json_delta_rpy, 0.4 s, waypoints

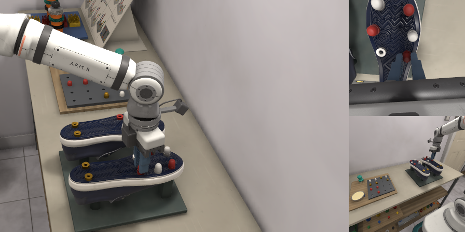R 515 -137 940, 0 -1 -100, 21 -98 1, 14. Base. Camera 281 -868 1663, 30 74 -60, 95 -31 10

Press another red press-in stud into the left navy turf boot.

{"arm": {"position": {"x": 0.8, "y": -0.2, "z": -15.1}, "rotation": {"roll": 0.1, "pitch": 0.3, "yaw": 0.0}, "grip": 0.00}}
